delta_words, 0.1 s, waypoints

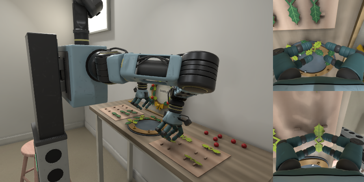R 144 376 682, -19 97 -13, -80 -23 -55, 13, tips 19 -14 109, 19 16 108, -19 17 108, -19 -15 109. L 40 346 1015, 0 100 1, 84 0 54, 27, tips 19 22 109, 19 -21 109, -19 -21 109, -19 21 109. Base. Camera 397, 0 22 98, 100 -1 0

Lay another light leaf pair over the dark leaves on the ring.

R left 4 up 27 away 50 tipaway 1 cw 17 tipright 2 close 13t500502499i500498498m500496498r500503498 L left 38 away 18 ccw 1 close 1t500500500i500500500m500500500r500501500 B500500500
